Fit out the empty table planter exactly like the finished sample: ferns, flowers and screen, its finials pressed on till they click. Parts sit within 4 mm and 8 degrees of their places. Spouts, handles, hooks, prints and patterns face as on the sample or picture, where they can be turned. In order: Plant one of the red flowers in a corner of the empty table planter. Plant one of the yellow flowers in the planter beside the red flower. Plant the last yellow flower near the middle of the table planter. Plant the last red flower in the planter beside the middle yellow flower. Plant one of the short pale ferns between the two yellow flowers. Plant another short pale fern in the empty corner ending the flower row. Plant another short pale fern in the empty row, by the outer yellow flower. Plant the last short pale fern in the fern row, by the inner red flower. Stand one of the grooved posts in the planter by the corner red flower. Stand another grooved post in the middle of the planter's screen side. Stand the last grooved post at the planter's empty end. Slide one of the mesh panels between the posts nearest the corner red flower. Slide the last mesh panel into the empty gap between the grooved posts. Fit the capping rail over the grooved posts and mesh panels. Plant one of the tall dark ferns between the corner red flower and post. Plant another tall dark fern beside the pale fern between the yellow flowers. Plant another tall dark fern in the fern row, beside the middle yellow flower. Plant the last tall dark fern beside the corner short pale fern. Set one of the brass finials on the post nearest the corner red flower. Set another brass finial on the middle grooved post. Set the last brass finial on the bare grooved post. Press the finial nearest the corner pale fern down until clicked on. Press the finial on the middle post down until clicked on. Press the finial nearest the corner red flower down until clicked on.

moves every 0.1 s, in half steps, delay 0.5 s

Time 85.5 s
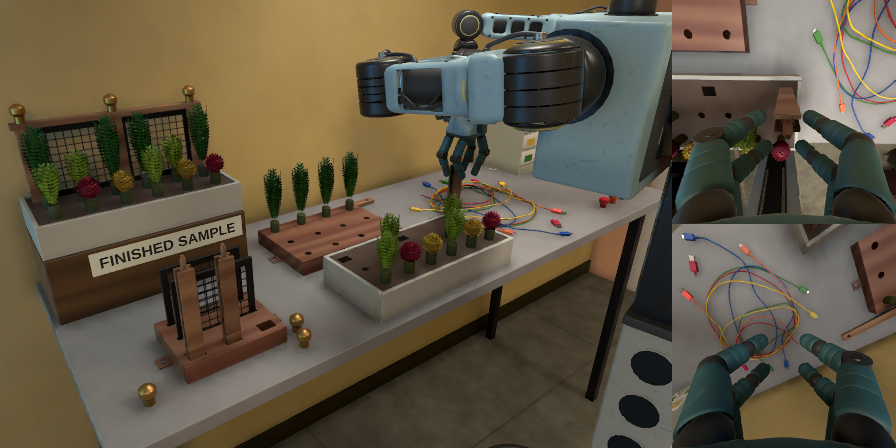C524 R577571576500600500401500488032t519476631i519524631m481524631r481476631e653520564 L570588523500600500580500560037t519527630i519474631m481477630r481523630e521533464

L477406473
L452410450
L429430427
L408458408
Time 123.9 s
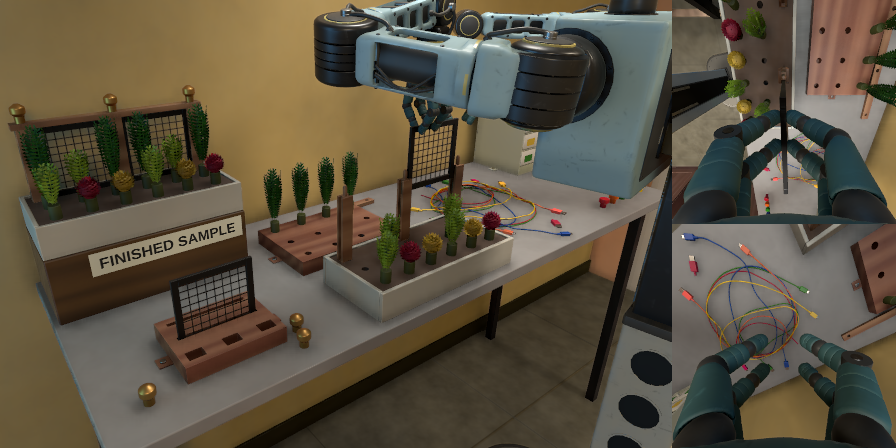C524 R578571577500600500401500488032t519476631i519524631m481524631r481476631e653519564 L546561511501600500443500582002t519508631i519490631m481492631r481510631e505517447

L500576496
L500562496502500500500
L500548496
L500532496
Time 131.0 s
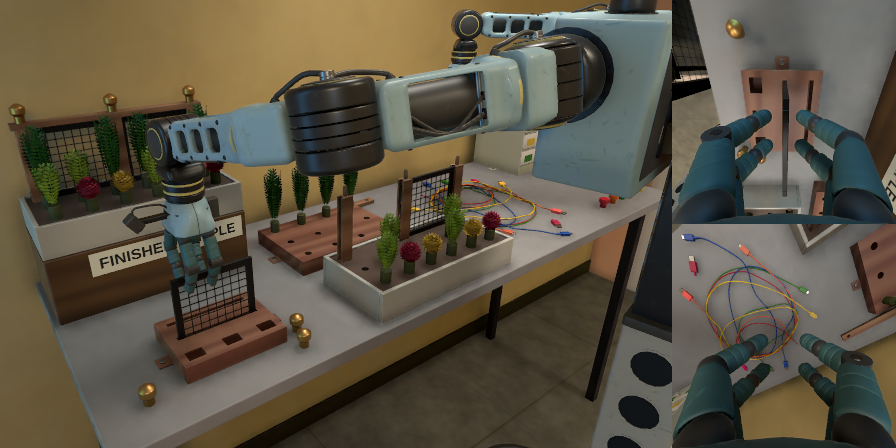C524 R577571576500600500401500488032t519476631i519524631m481524631r481476631e653518564 L445600429500600500440500580024t519520631i519479632m481480631r481520631e501528380

Lt500494500i500507500m500506500r500495500
Lt500499500i500502499m500506500r500495500
Lt500500499m500501500r500494500
L504496500t500494497i500508496m500506497r500495498
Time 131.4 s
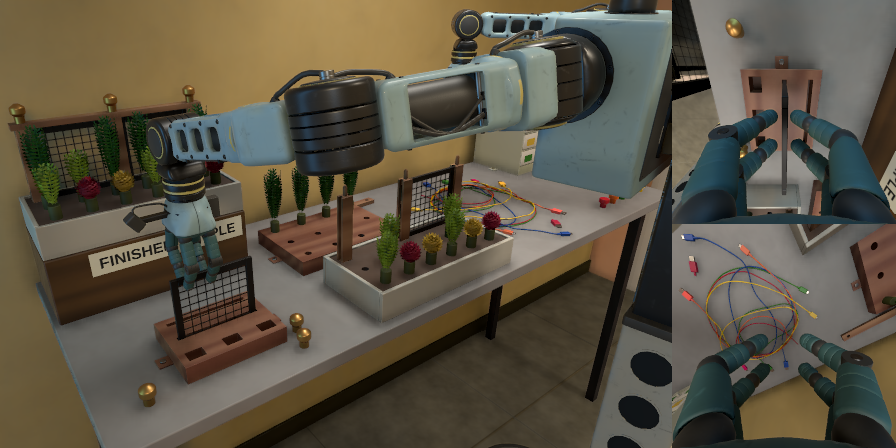C524 R577571576500600500401500488032t519476631i519524631m481524631r481476631e653518564 L445600430500600500440500580009t519512631i519487632m481486631r481514631e501528380

L502484500t500490496i500513494m500510494r500491495
L502468500i500514494m500512494r500491495
L502454500
L506446500i500513495
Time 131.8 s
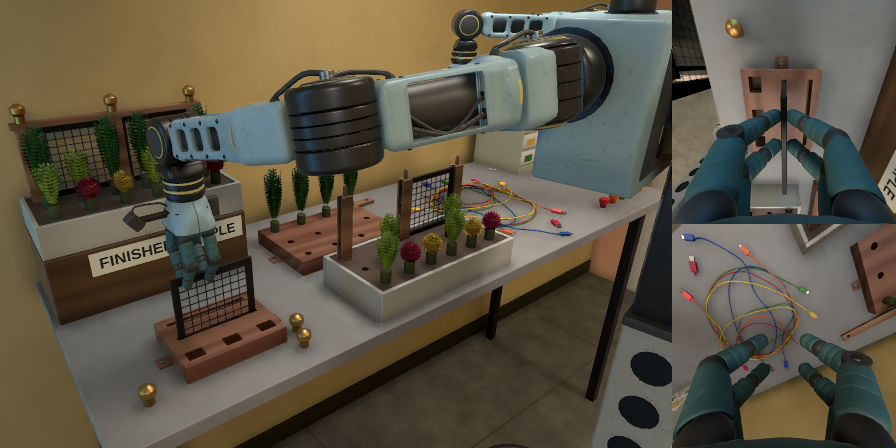C524 R577571576500600500401500488032t519476631i519524631m481524631r481476631e653518564 L445600430500600500441500580003t519510632i519490633m481491632r481510632e501528380

L516436503
L530428507500500498500
L557422515
L583420524502500496500
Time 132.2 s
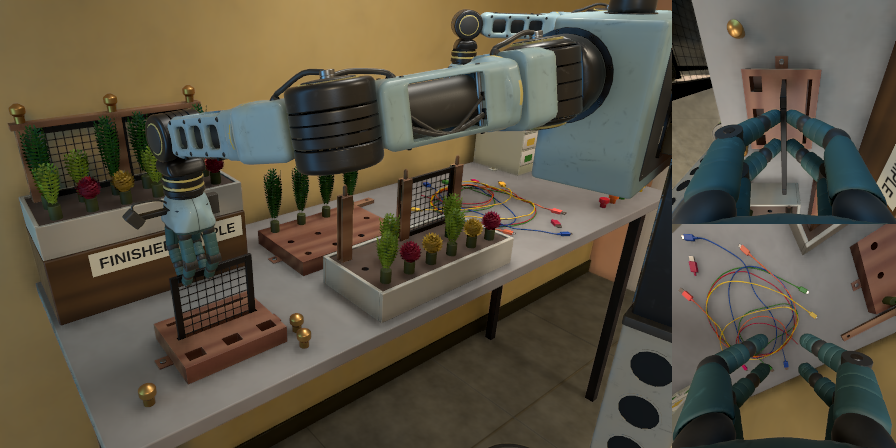C524 R577571576500600500401500488032t519476631i519524631m481524631r481476631e653518564 L445597430500600500440500580001t519508631i519491632m481491631r481509631e501527379

L604424531502500496500
L614428539504500494500
L614432545504500494500
L613434553504500492500
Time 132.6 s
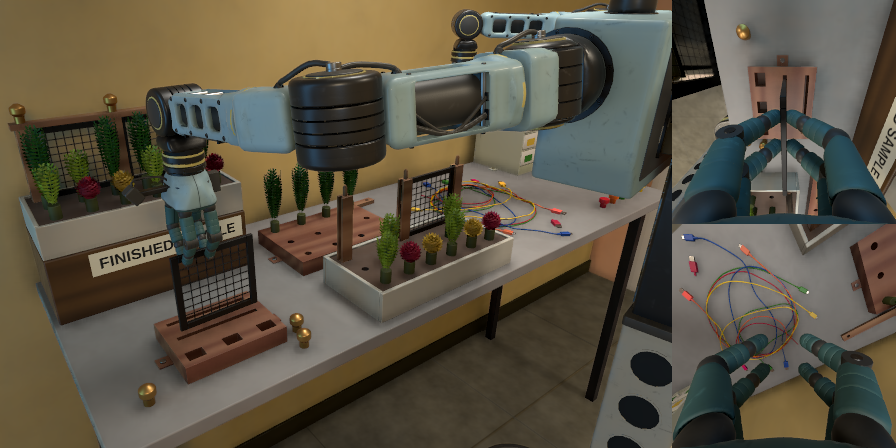C524 R577571576500600500401500488032t519476631i519524631m481524631r481476631e653518564 L447586430500600500441500580001t519508631i519491632m481491631r481509631e503525376

L609434559
L607434565504500492500
L603434569
L600432575504500494500e472484551
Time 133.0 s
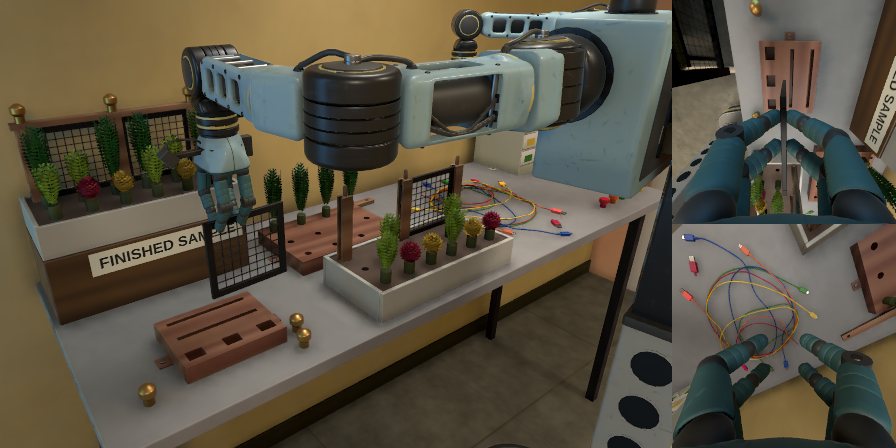C524 R577571576500600500401500488032t519476631i519524631m481524631r481476631e653518564 L463574436501600502440499580001t519508631i519491632m481491631r481509631e506523371

L594434582504500494500e467478564
L588434588504500494500
L584434592504500492500
L579434596
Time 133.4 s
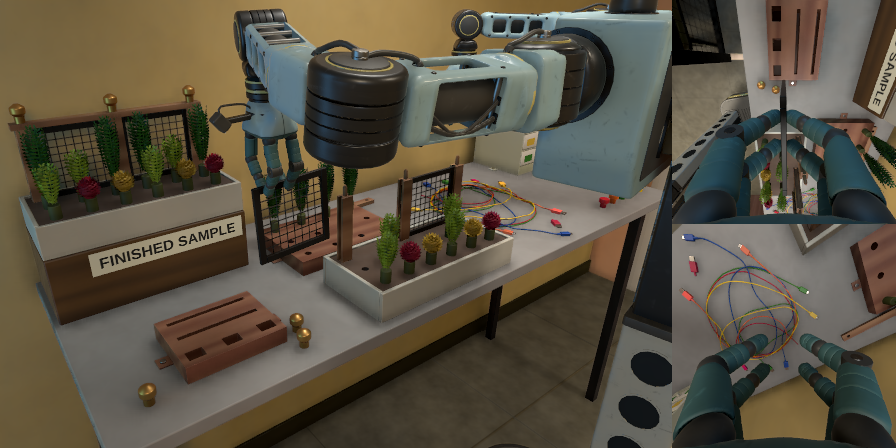C524 R577571576500600500401500488032t519476631i519524631m481524631r481476631e653518564 L481563446504600504440500580001t519508631i519491632m481491631r481509631e504522373

L573438599504500494500
L567446599504500494500
L556462591
L546478576504498496500
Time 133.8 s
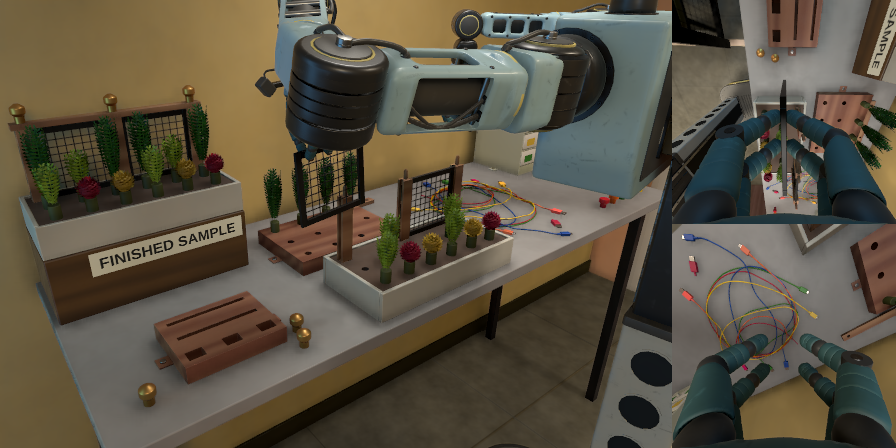C524 R577571576500600500401500488032t519476631i519524631m481524631r481476631e653518564 L496553459506600505440500580001t519508631i519491632m481491631r481509631e499518385

L530498553
L518510533504500498500
L509516516
L504516504
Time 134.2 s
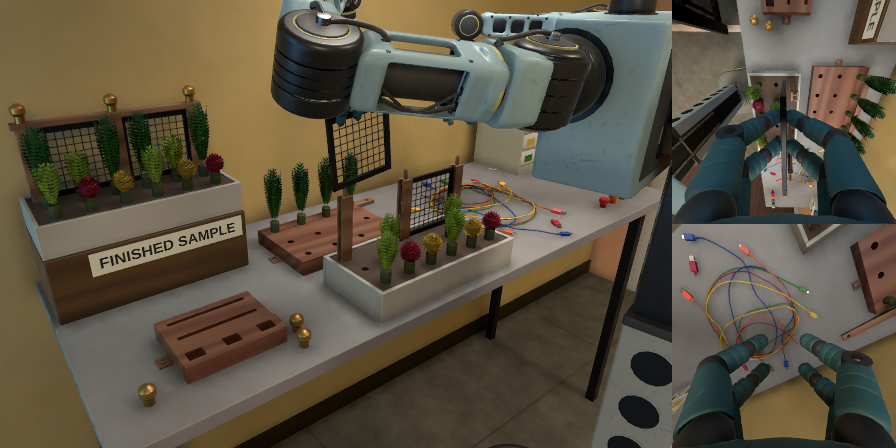C524 R577571576500600500401500488032t519476631i519524631m481524631r481476631e653518564 L507543475510599507440501580001t519508631i519491632m481491631r481509631e495513402

hold
L502506498
hold
hold
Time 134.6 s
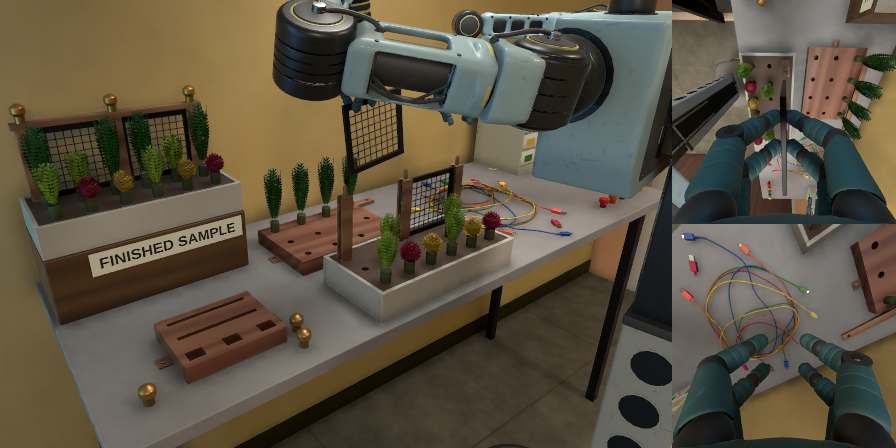C524 R577571576500600500401500488032t519476631i519524631m481524631r481476631e653518564 L512543485511599508440500580001t519508631i519491632m481491631r481509631e494513409

hold
hold
hold
L500498496
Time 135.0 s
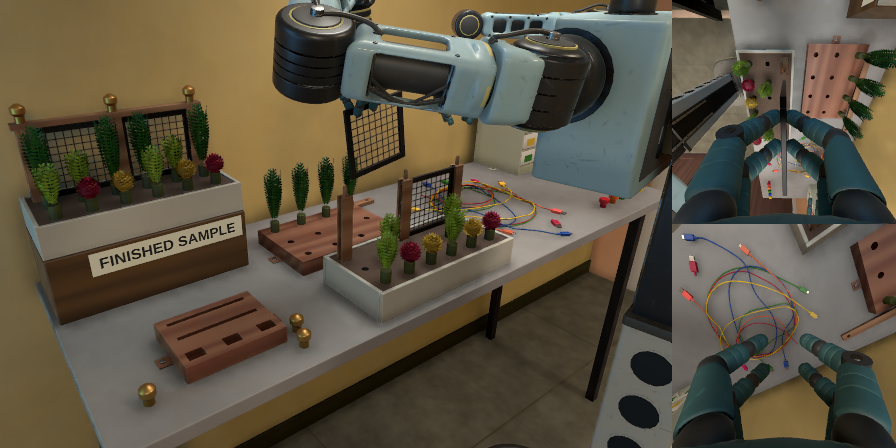C524 R577571576500600500401500488032t519476631i519524631m481524631r481476631e653518564 L512544485511599508440500580001t519508631i519491632m481491631r481509631e494514409

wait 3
L498510492504502496500
L495520486510504492500
L495528486510504490500e500516466
L497532488
L502530492
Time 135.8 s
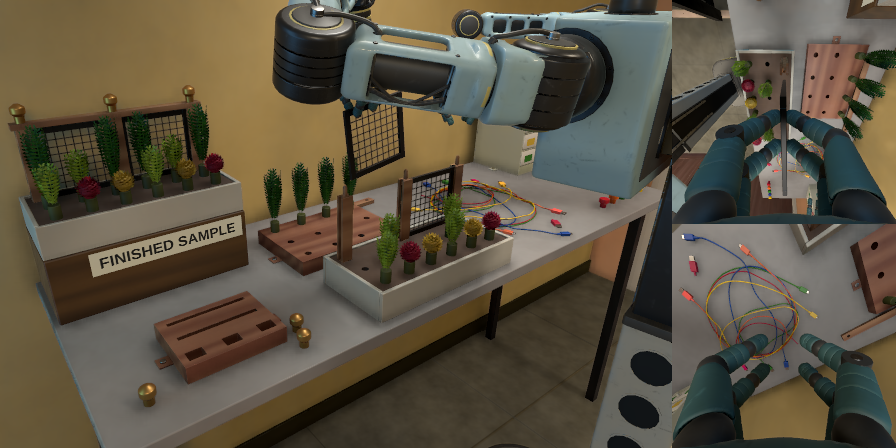C524 R577571576500600500401500488032t519476631i519524631m481524631r481476631e653518564 L512544485511599508440500580001t519508631i519491632m481491631r481509631e494514408

L502526494
L500520494
L494514490
L494510494498500504500
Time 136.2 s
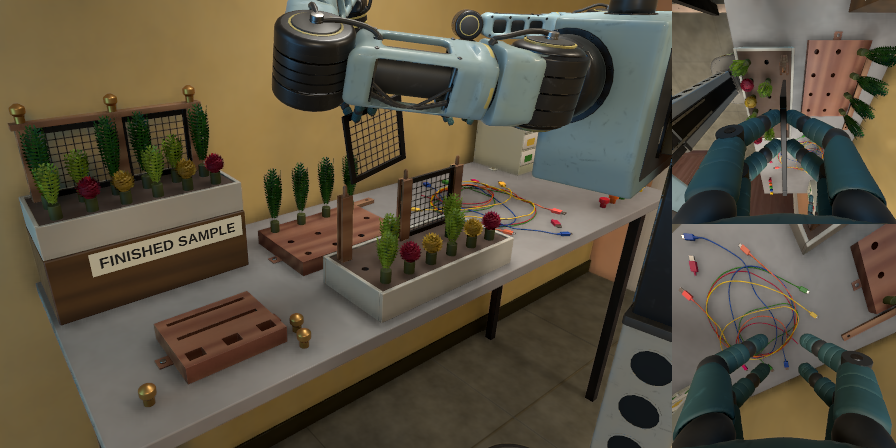C524 R577571576500600500401500488032t519476631i519524631m481524631r481476631e653519564 L511548484516598512441499581001t519508631i519491632m481491631r481509631e494516404

L496508500496500506500
L500506508494500506500
L503506512494500506500
Lt500493497i500513494m500510496r500490495
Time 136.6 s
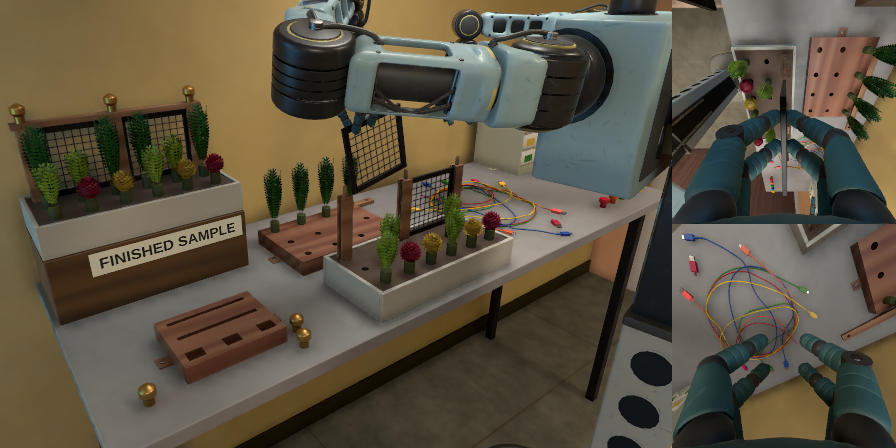C524 R577571576500600500401500488032t519476631i519524631m481524631r481476631e653519564 L511552483516598512442500581001t519508631i519491632m481491631r481509631e494518402

L504504504496500506500
L504502496496500506500
L504500490496500506500
L506498492494500508500
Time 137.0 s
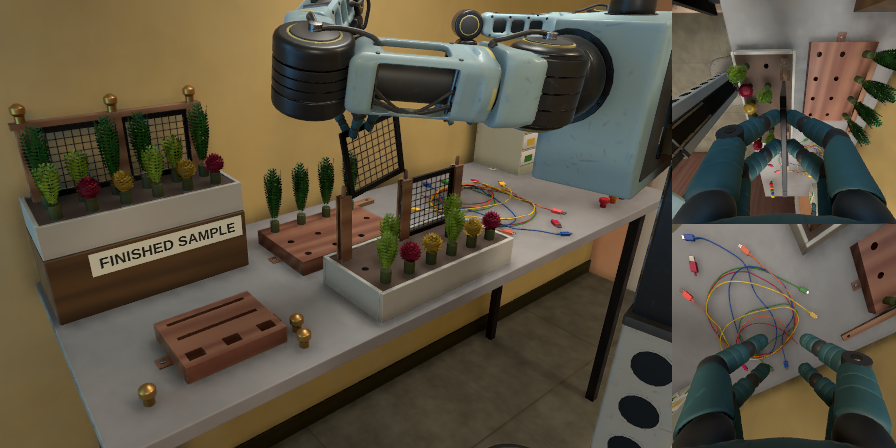C524 R577571576500600500401500488032t519476631i519524631m481524631r481476631e653519564 L510554483514598510442500581001t519508631i519491632m481491631r481509631e494517404

L508498498494500508500
L510502504494500508500
L510504508494500508500
L512508509494498508500
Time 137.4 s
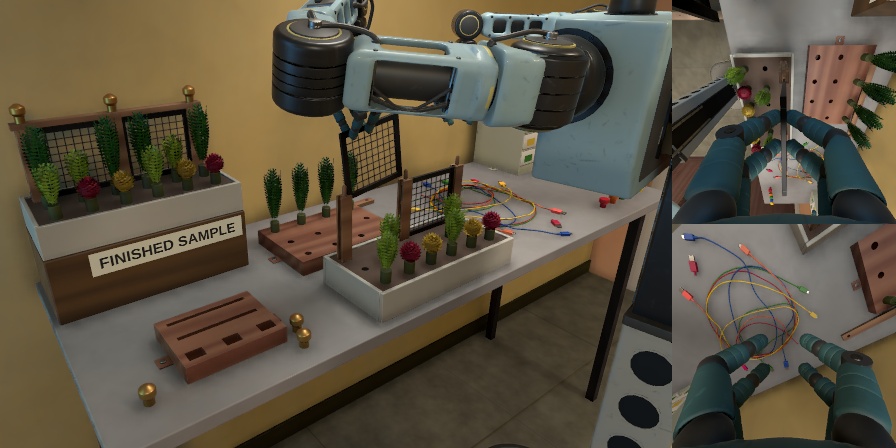C524 R577571576500600500401500488032t519476631i519524631m481524631r481476631e653519564 L510554484511599508442500581001t519508632i519491632m481491631r481509631e494517406

L514510509494496506500
L512510505
hold
L504502500500498500500
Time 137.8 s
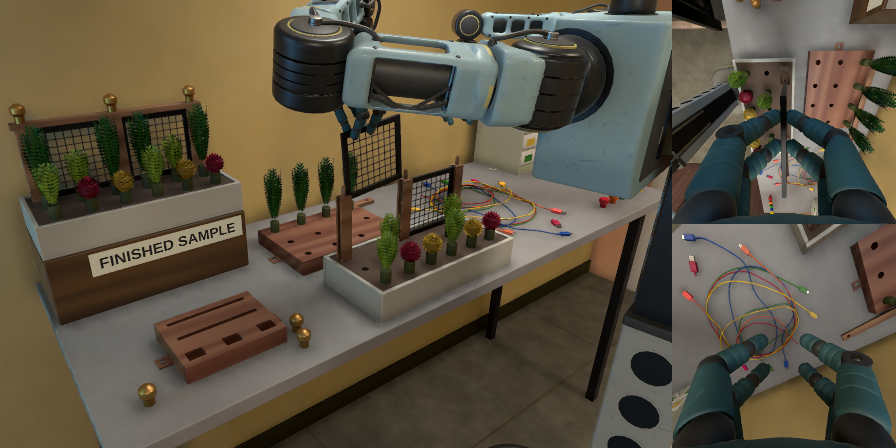C524 R577571576500600500401500488032t519476631i519524631m481524631r481476631e653519564 L511555484506600505442500581001t519508632i519491632m481491631r481509630e494516408

hold
hold
hold
L504508500498502502500
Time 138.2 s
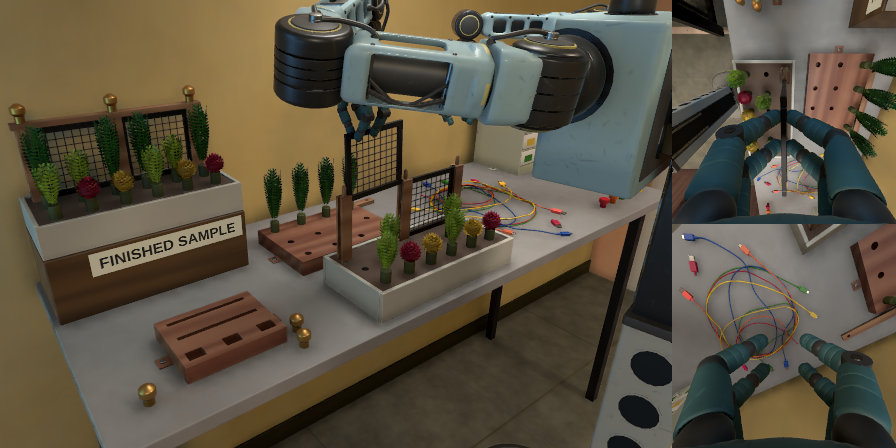C524 R577571576500600500401500488032t519476631i519524631m481524631r481476631e653519564 L513556485503600502440500580001t519508632i519491632m481491631r481509630e494516411

L508520502498502504500
L510536502496508506500
L508546502498510504500
L506556500
L504564498
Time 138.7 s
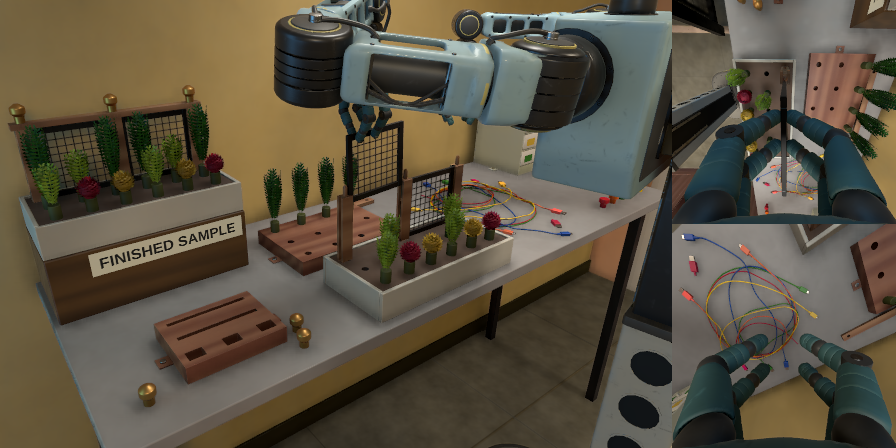C524 R577571576500600500401500488032t519476631i519524631m481524631r481476631e653519564 L513556486503600502440500580001t519508632i519491632m481491631r481509630e494516412

L502570498500498500500
L500576498500494500500
L500576498
L502574498e500522500
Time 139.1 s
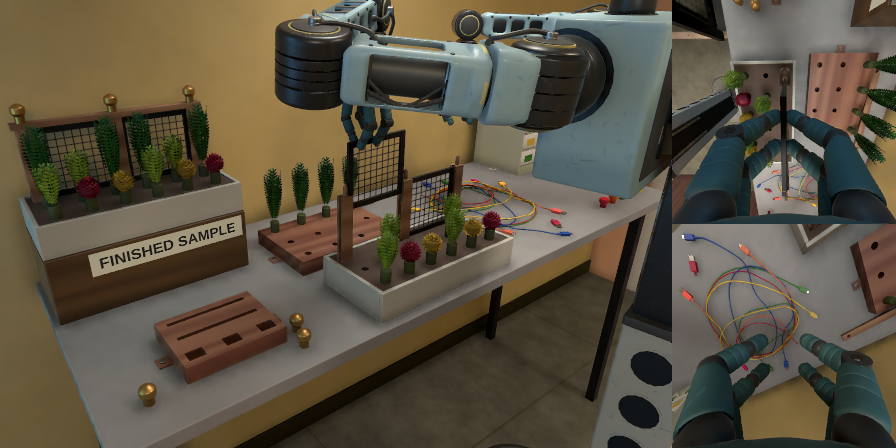C524 R577571576500600500401500488032t519476631i519524631m481524631r481476631e653519564 L515563486501600500443500582001t519508632i519491632m481491631r481509631e494518413

L502562498
L502550496
L502534496
L500520498
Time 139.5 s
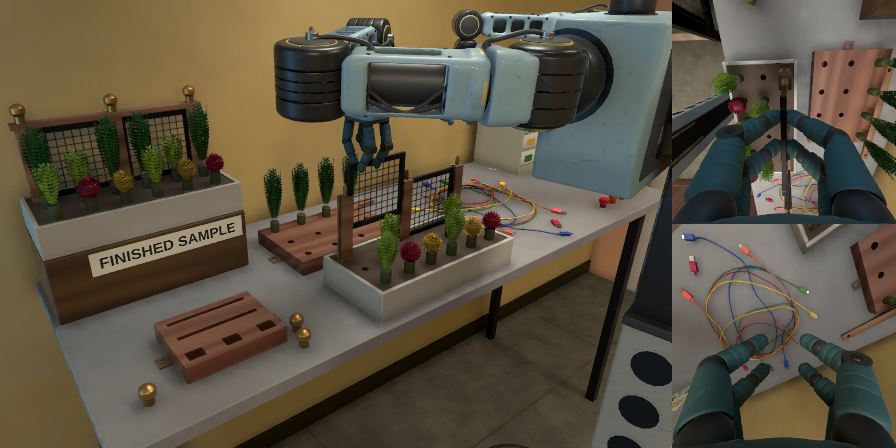C524 R577571576500600500401500488032t519476631i519524631m481524631r481476631e653519564 L515574486501600500442501582001t519508632i519491632m481491631r481509631e494523413

L502510498
hold
hold
hold
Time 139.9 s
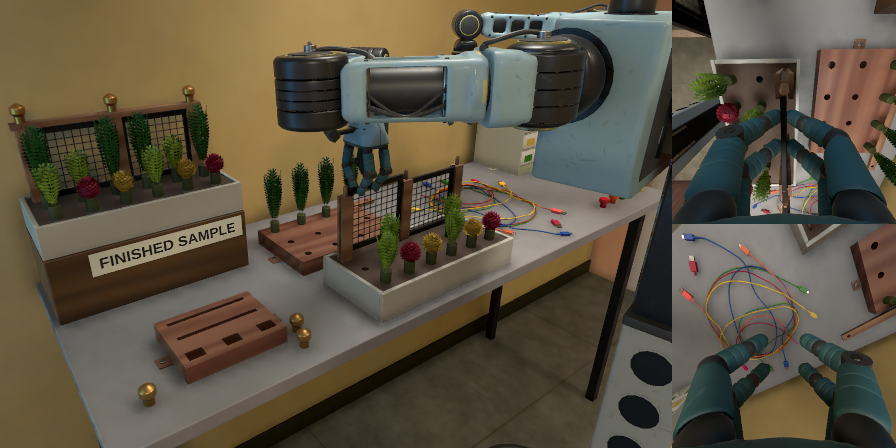C524 R577571576500600500401500488032t519476631i519524631m481524631r481476631e653518564 L515585486501600500442501581001t519508632i519491632m481491631r481509631e494526413

Lt500494498i500510496m500508497r500493498
Lt500498499i500503499m500503499r500498499
Lt500501500i500499500m500499500r500501500
Lt500503500i500497500m500497500r500503500
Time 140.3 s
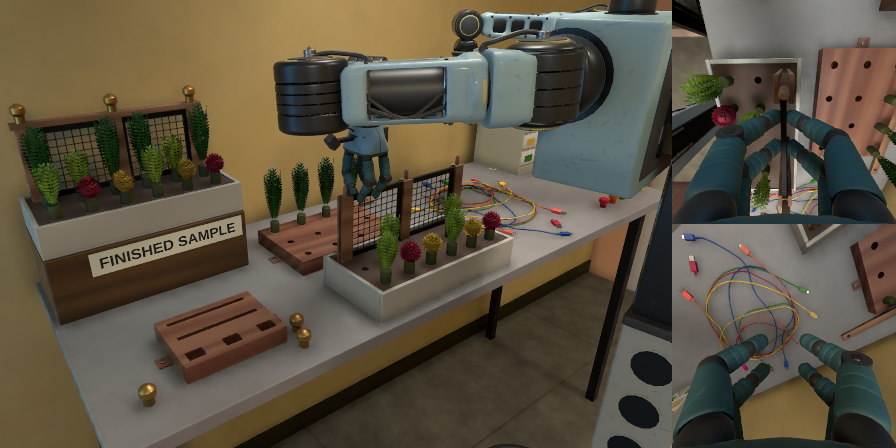C524 R577571576500600500401500488032t519476631i519524631m481524631r481476631e653518564 L515587486500600500442500581001t519508631i519491632m481491631r481509631e494527413

Lt500505500i500495500m500495500r500505500
Lt500518499i500483498m500483499r500517499
Li500483499r500516500
Li500488499r500511500
Lt500504500m500494500r500505500
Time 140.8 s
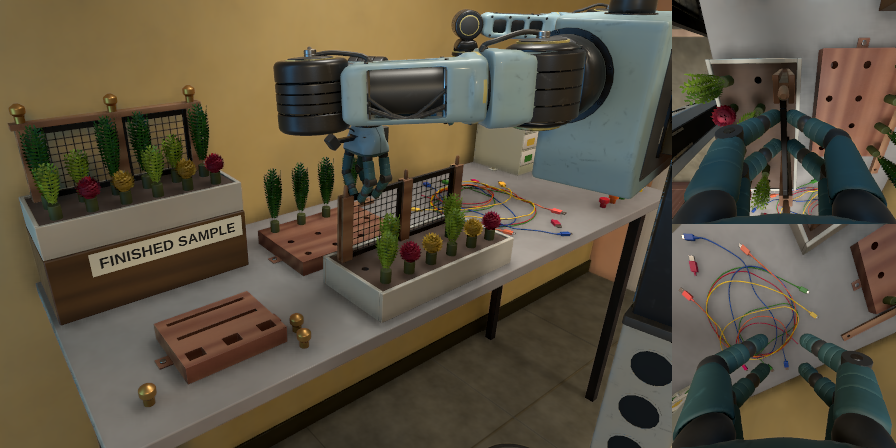C524 R577571576500600500401500488032t519476631i519524631m481524631r481476631e653518564 L515587486500600500442500581005t519510632i519489632m481490632r481511631e494527413

hold
L500496498
L500480498
L498462496
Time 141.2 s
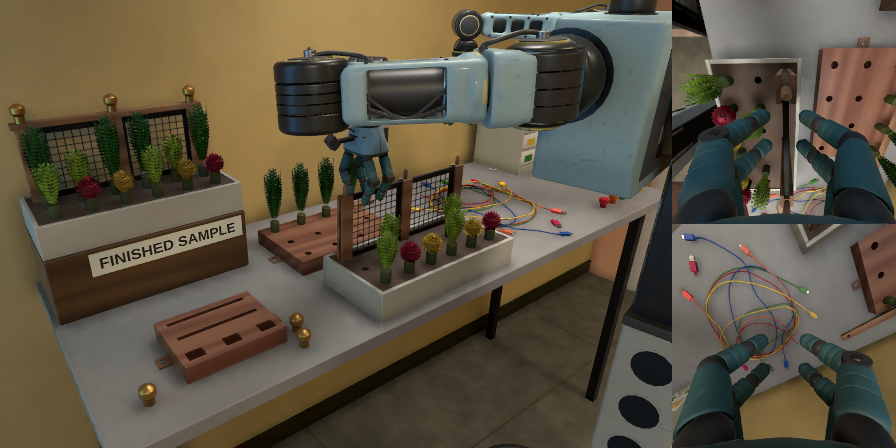C524 R577571576500600500401500488032t519476631i519524631m481524631r481476631e653518564 L515587486501600500442500581036t519526631i519474631m481475631r481526631e494527413

L483442485
L463432472
L436438453
L415450440
L401460431
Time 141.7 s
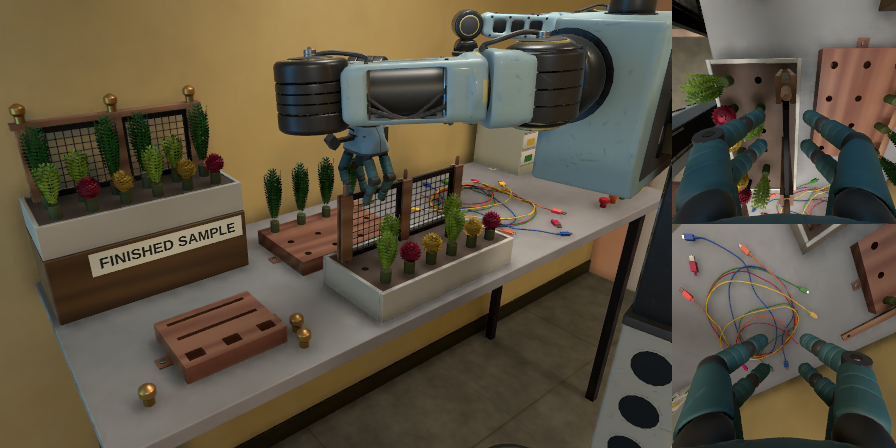C524 R577571576500600500401500488032t519476631i519524631m481524631r481476631e653518564 L515585486500600500442500581038t519527631i519473631m481473631r481527631e494526412

L397464429
L407468434
L419472442
L438478457
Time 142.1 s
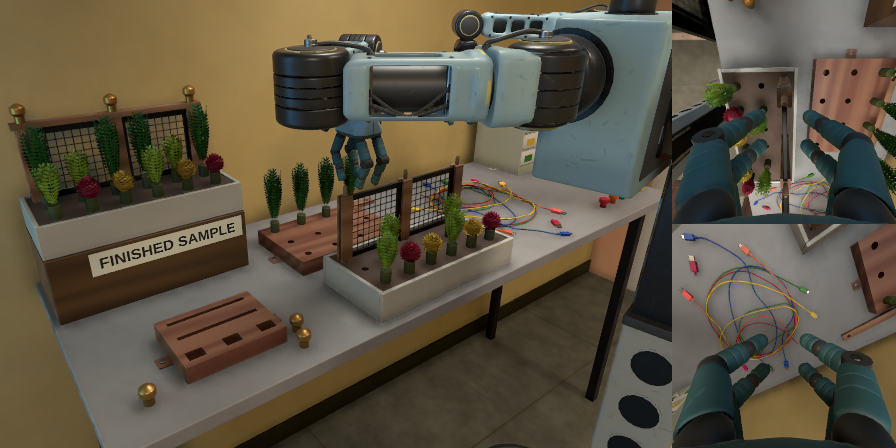C524 R578571576500600500401500488032t519476631i519524631m481524631r481476631e653518564 L508575482501600500442500581038t519527631i519473631m481473631r481527631e494522404

L456486468
L475492481
hold
hold
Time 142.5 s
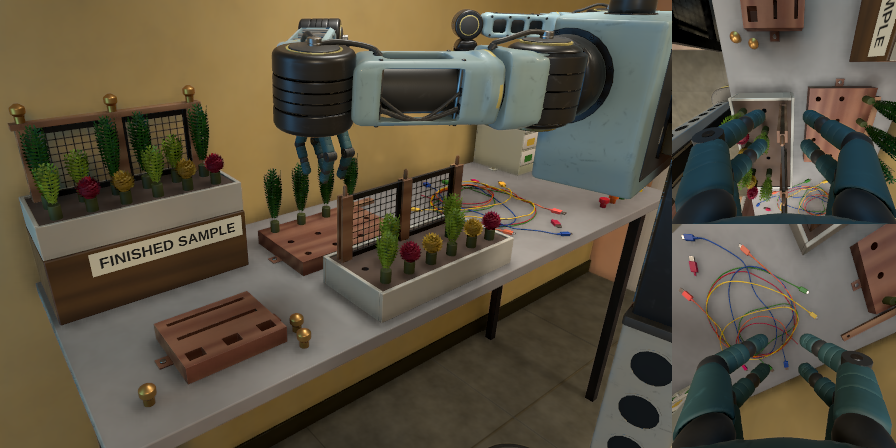C524 R577571576500600500401500488032t519476631i519524631m481524631r481476631e653518564 L491569471501600500442500581038t519527631i519473631m481473631r481527631e496521394

hold
hold
B503501500
B513504500
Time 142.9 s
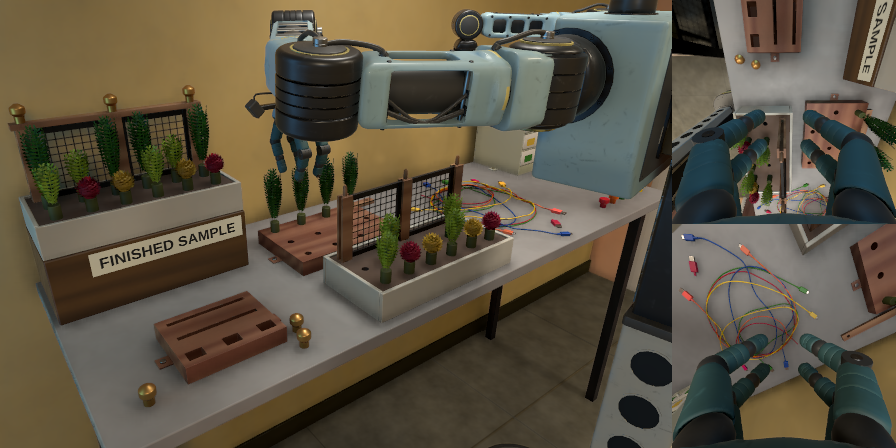C524 R577571576500600500401500488032t519476631i519524631m481524631r481476631e653518564 L484567466501600500442500581038t519527631i519473631m481473631r481527631e497521391

B525508500
B536511500
B541512501
B541512501
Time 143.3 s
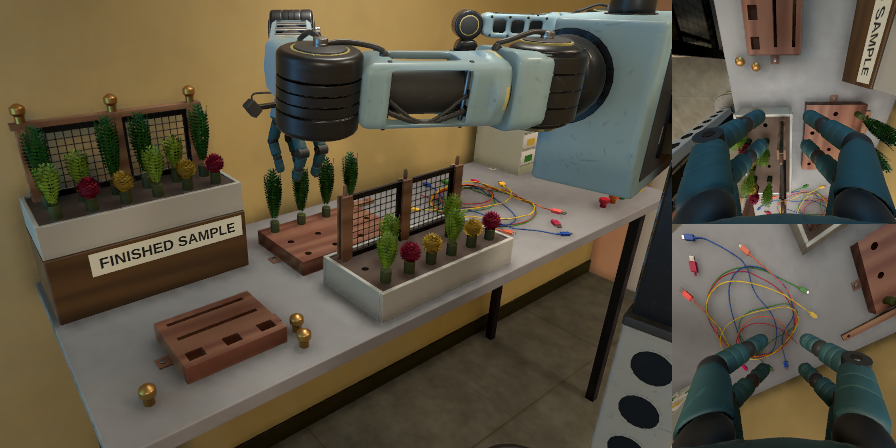C524 R577571576500600500401500488032t519476631i519524631m481524631r481476631e653518564 L484567466500600500442500581038t519527631i519473631m481473631r481527631e496521391

B534510500
B524507500
B511503500
hold
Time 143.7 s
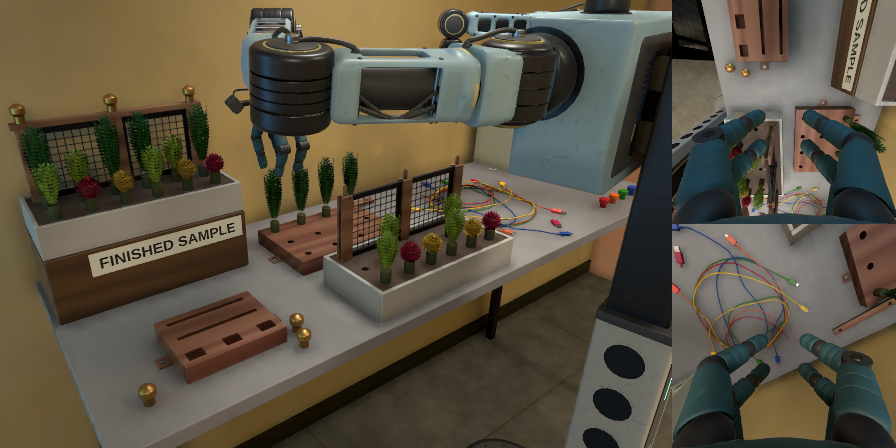C524 R564571583500600500401500488032t519476631i519524631m481524631r481476631e639519570 L470567472500600500441500581038t519527631i519473631m481473631r481527631e483521398

hold
hold
hold
R494502502
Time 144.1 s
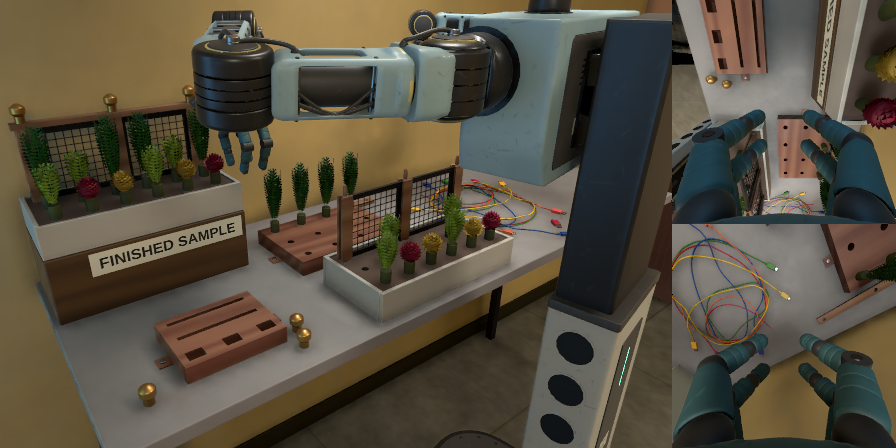C524 R553571588500600500401500488032t519476631i519524631m481524631r481476631e630518576 L459567478501600500441501581038t519527631i519473631m481473631r481527631e473521402

hold
hold
hold
hold
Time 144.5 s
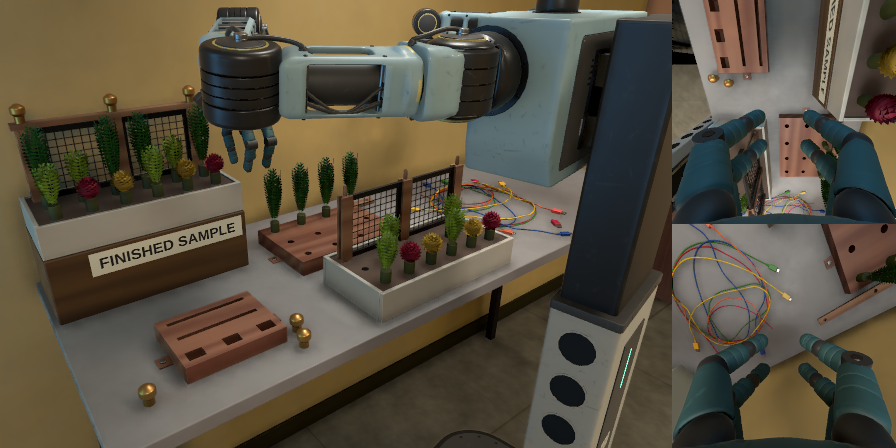C524 R554571588500600500401500488032t519476631i519524631m481524631r481476631e630518576 L461567477500600500441500581038t519527631i519473631m481473631r481527631e473521402

hold
hold
R502502498 L502502498
R502512498e498514500 L502512498e500514502
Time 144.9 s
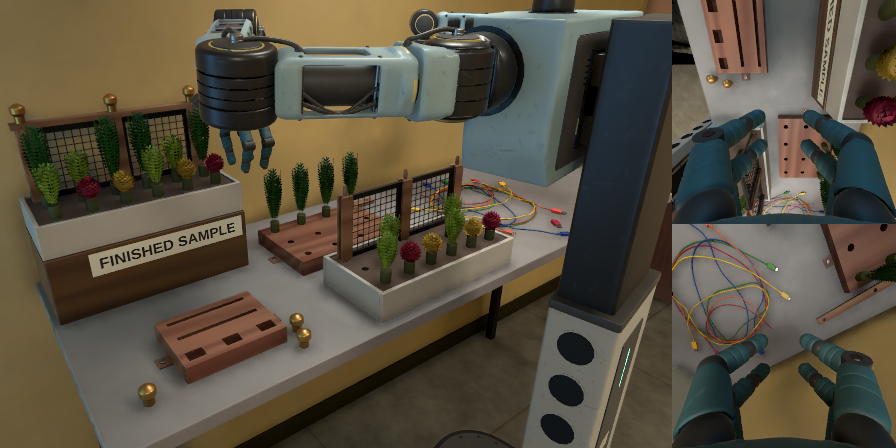C524 R554571588500600500401500488032t519476631i519524631m481524631r481476631e630518576 L460567477500600500441500581038t519527631i519473631m481473631r481527631e473521402

R504530498e498532500 L502530498e498532504
R502548498e496548500 L502548498e498548504
R502562500e496558500 L502562500e500558502
R500568500e496562500 L502568500e500562502
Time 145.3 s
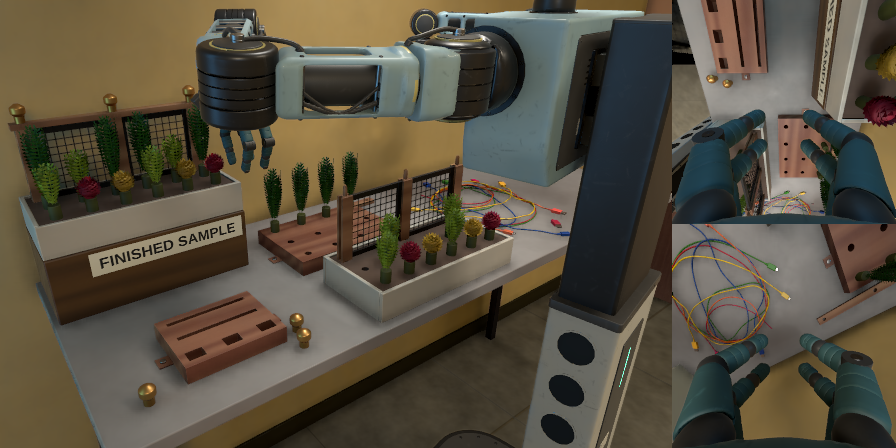C524 R554571588500600500401500488032t519476631i519524631m481524631r481476631e630518576 L460567477501600500441500581038t519527631i519473631m481473631r481527631e473521402

R502566500e498562500 L502566498e500562502
R502560498e498562500 L502560498e500562502
R502556498e498560500 L502556498e500560502
R502550498e496558500 L502550498e498558504
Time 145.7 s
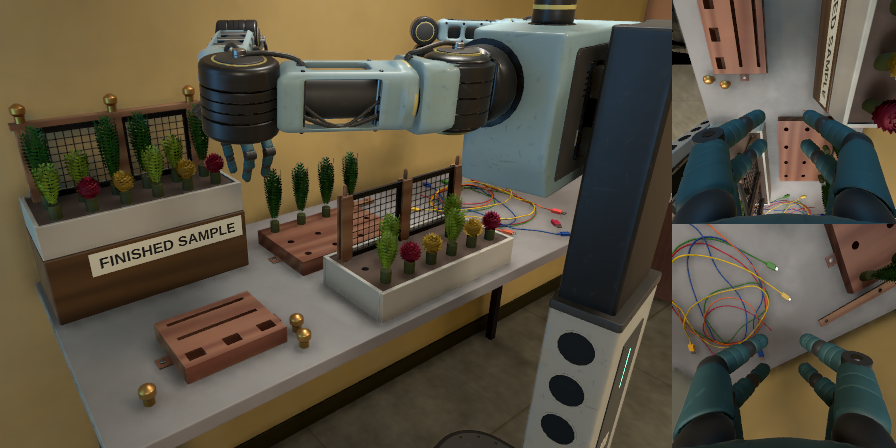C524 R554578588500600500401500488032t519476631i519524631m481524631r481476631e630525576 L460574477501600500441500581038t519527631i519473631m481473631r481527631e473527402

R502536498e496546500 L502536498e498548504
hold
hold
hold
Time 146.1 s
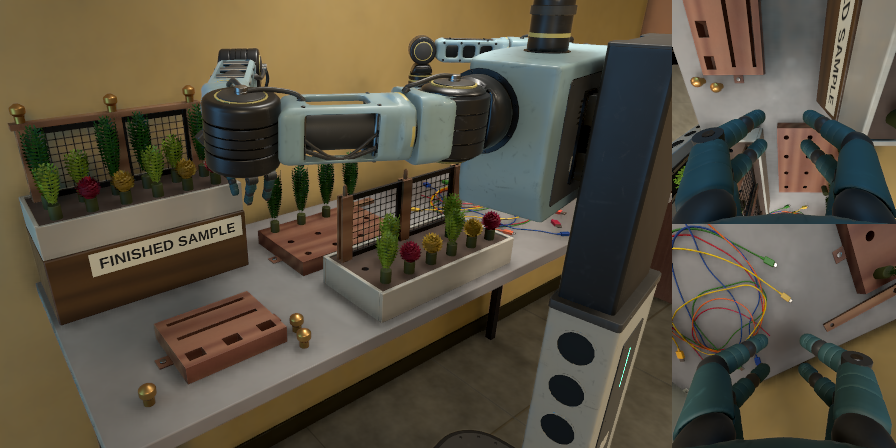C524 R554589588500600500401500488032t519476631i519524631m481524631r481476631e630535576 L460585477501600500441500581038t519527631i519473631m481473631r481527631e473538402

hold
hold
R492490498500506500500 L500500500
R482480497500514500500
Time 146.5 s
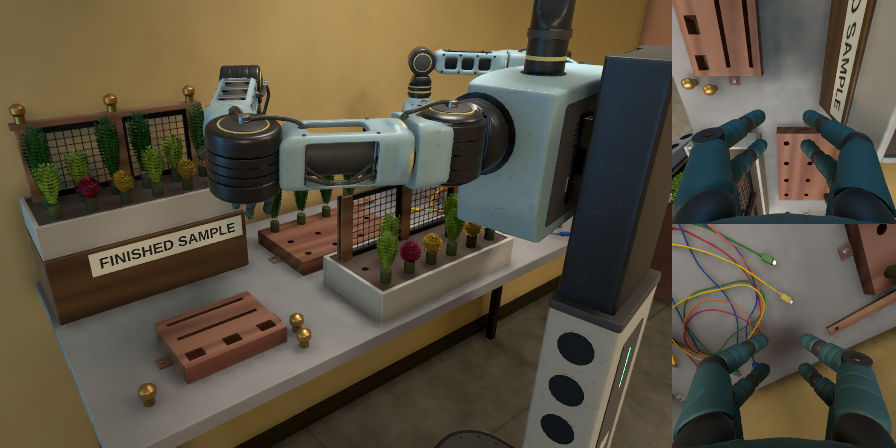C524 R554593588500600500401500488032t519476631i519524631m481524631r481476631e630541576 L460589477501600500441500581038t519527631i519473631m481473631r481527631e473544402

R466480494500526500500
R449488488500536500500
R439500487500542500500
R435510487500546500500
R433518487502548500500
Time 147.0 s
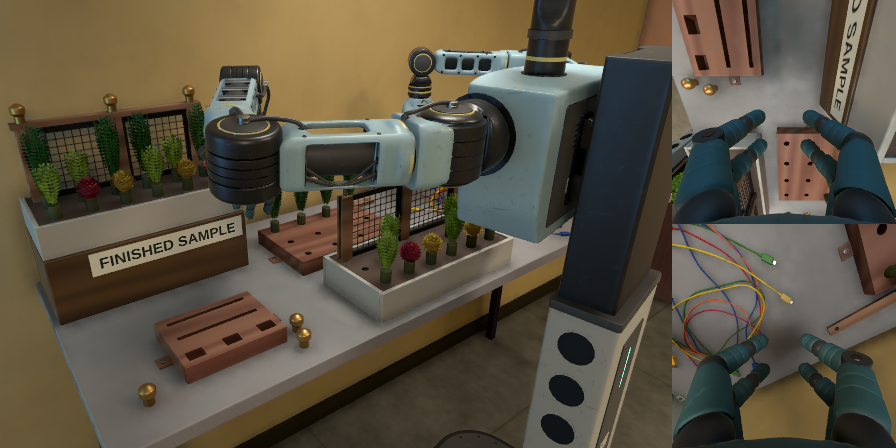C524 R553592588500600500401500489032t519476631i519524631m481524631r481476631e628540576 L460589477501600500441500581038t519527631i519473631m481473631r481527631e473544402

R433520487502548502500
R433522487502548502500
R433524487500548502500
R433526487500548502500
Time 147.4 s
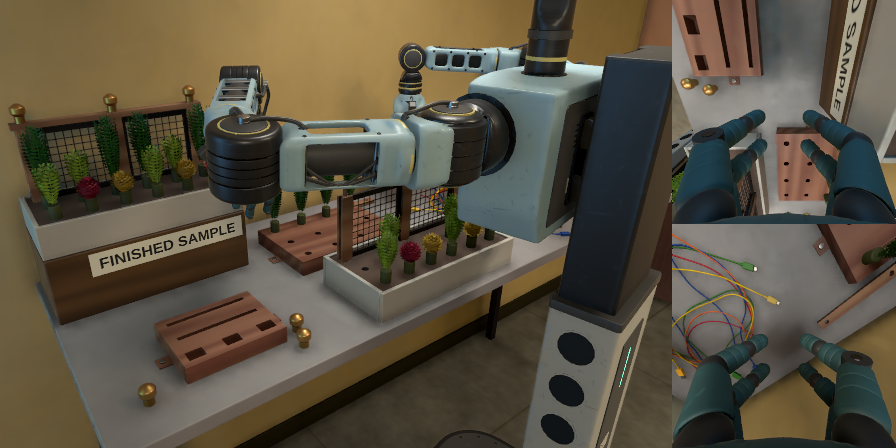C524 R545591586500600500400500509032t519476631i519524631m481524631r481476631e619540576 L460589477500600500441500581038t519527631i519473631m481473631r481527631e473544402

R433528487500548502500e429508483
R433534487500548502500e427506479
R435544487502548502500e429516477
R437562487502546502500e429524473
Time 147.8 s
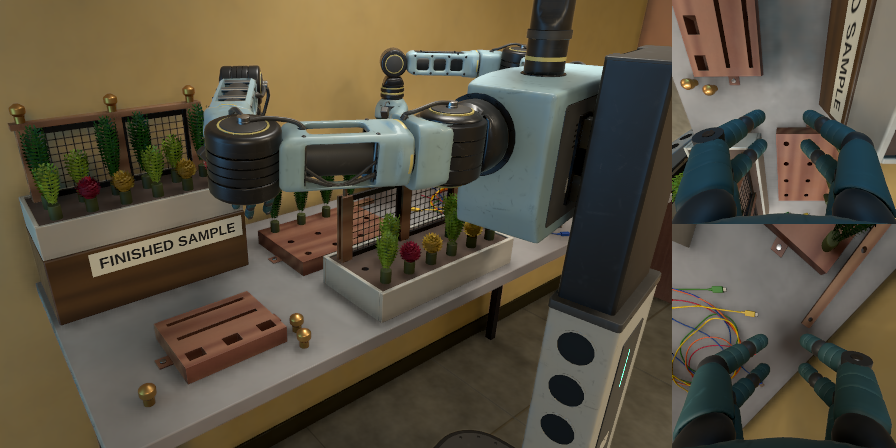C524 R534594585501600500407500536032t519476631i519524631m481524631r481476631e608541575 L460589477500600500441500581038t519527631i519473631m481473631r481527631e473544402

R443576489502542502500e431538471
R458582492500530502500e447540474
R476580495500518502500
R492566498
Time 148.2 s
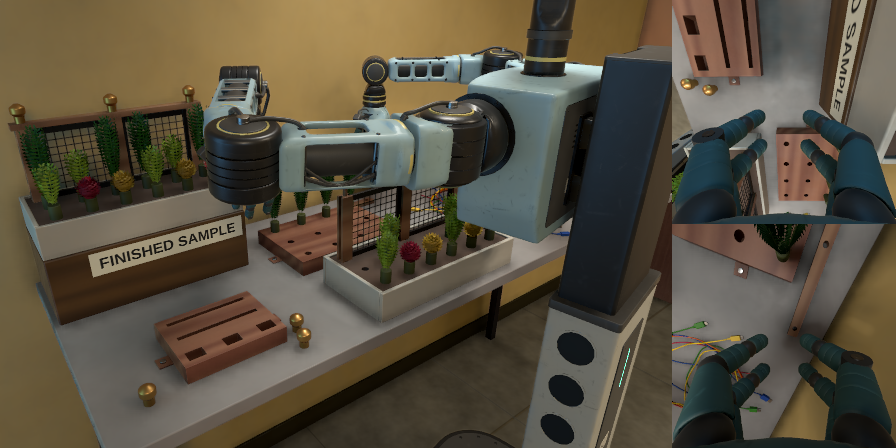C524 R522600583501600499420501560032t519476631i519524631m481524631r481476631e597542572 L460589477500600500441500581038t519527631i519473631m481473631r481527631e473544402

R500550500
R502532500
R502522500
hold
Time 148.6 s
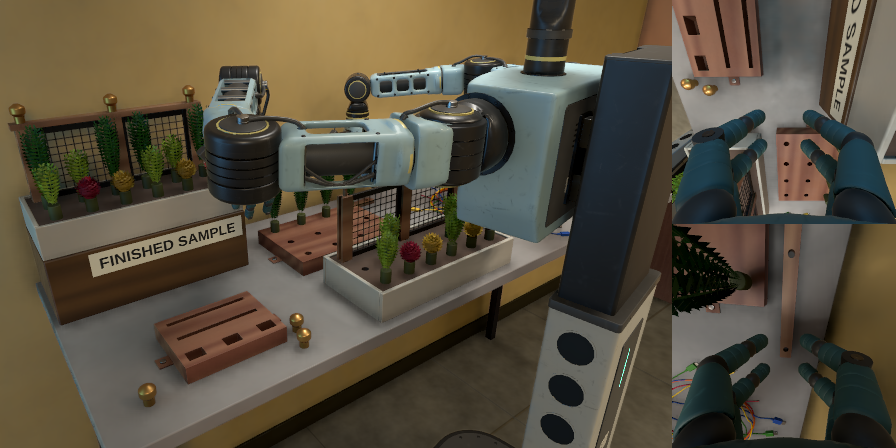C524 R513612581501600500436501576032t519476631i519524631m481524631r481476631e587548568 L460590477501600500441500581038t519527631i519473631m481473631r481527631e473544402

hold
hold
R504500498
hold
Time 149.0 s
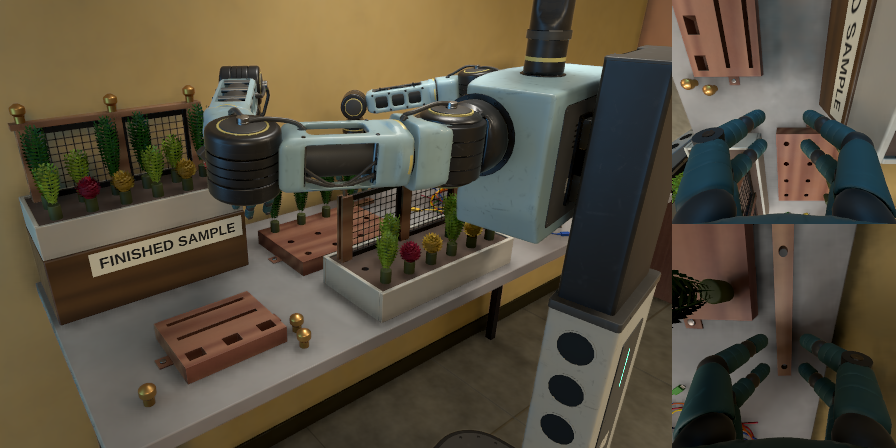C524 R512620581500600500437500578032t519476631i519524631m481524631r481476631e587552567 L460589477501600500441500581038t519527631i519473631m481473631r481527631e473544402

hold
R504514500
R504530502
R504544502
R504548502
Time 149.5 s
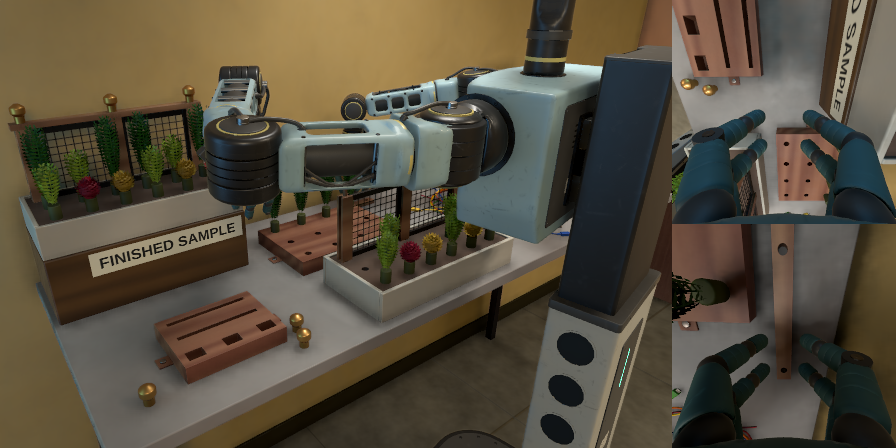C524 R512621581500600500437500578032t519476631i519524631m481524631r481476631e587552567 L460589477501600500441500581038t519527631i519473631m481473631r481527631e473544402

R504540500
R504530500
hold
hold
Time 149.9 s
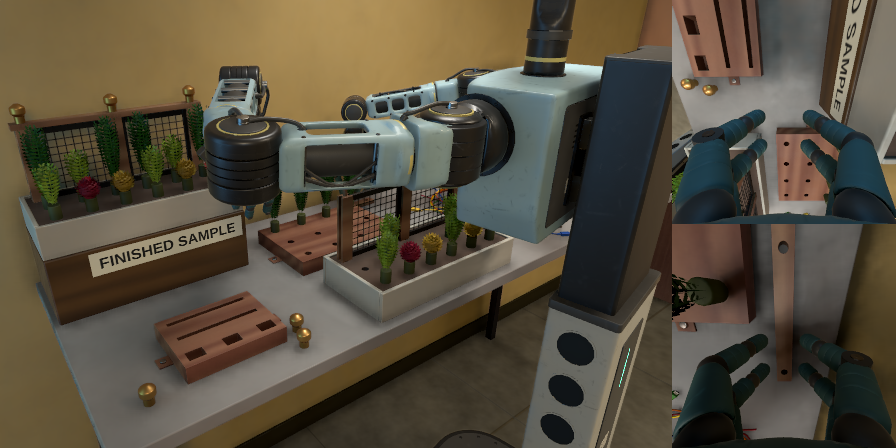C524 R512624581500600500437500578032t519476631i519524631m481524631r481476631e586554567 L460589477501600500441500581038t519527631i519473631m481473631r481527631e473544402

hold
hold
Rr500499500
Rt500511500i500489500m500489500r500511500
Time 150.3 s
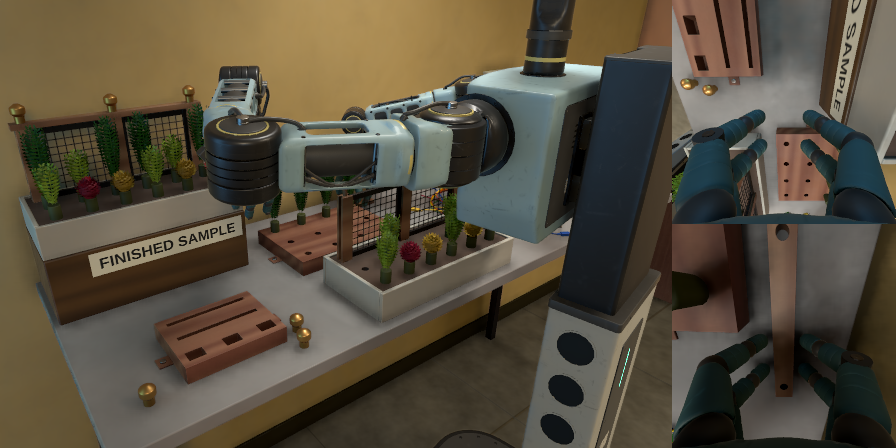C524 R512630582500600500437500578032t519476631i519524631m481524631r481476631e585557566 L460589477501600500441500581038t519527631i519473631m481473631r481527631e473544402

Rt500504499i500494499m500494499r500506499
R502502500t500510497i500484495m500484495r500516495
Rt500515494i500476490m500476490r500523490
Rt500517493i500476489m500476489r500524489
Rt500515494m500477490
R502500500500502500500
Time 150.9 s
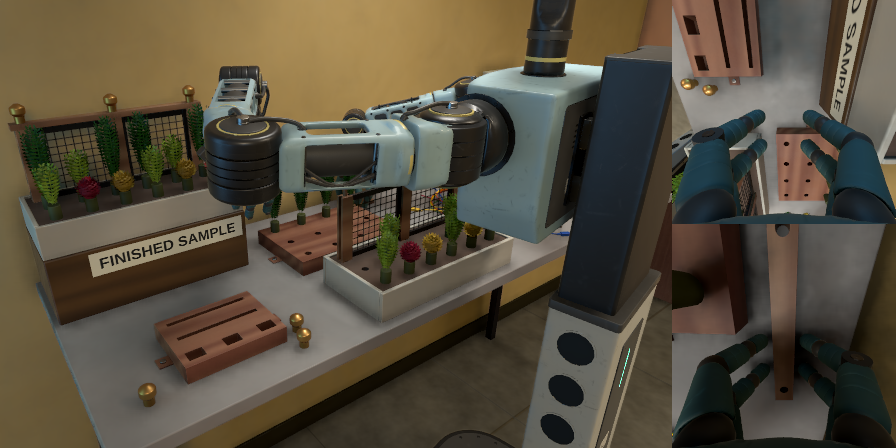C524 R512631582500600500437500578024t519480631i519521631m481521631r481479631e585557566 L460589477501600500441500581038t519527631i519473631m481473631r481527631e473544402

hold
R502490500
R504476500500500500500
R502456500
R504442498e504468508
